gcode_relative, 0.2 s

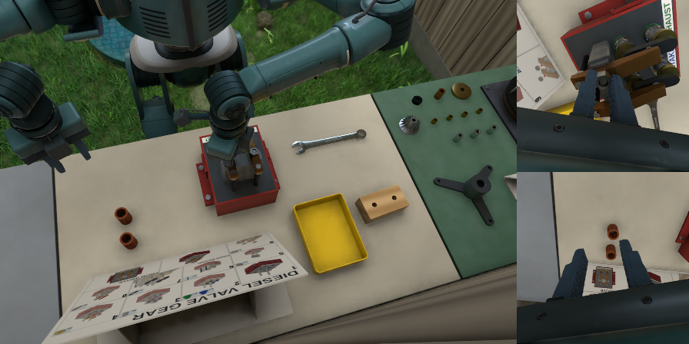R 356 -274 240, 0 -1 -100, -33 94 -1, 40. L 399 22 189, 0 1 -100, -83 56 0, 16. Base. Camera 754 -57 881, -40 17 -90, 28 96 5

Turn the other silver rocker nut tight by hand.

T2 G91 G1 X0.0 Y0.4 Z-0.2 A0.0 B-0.2 C-22.6 S8.0
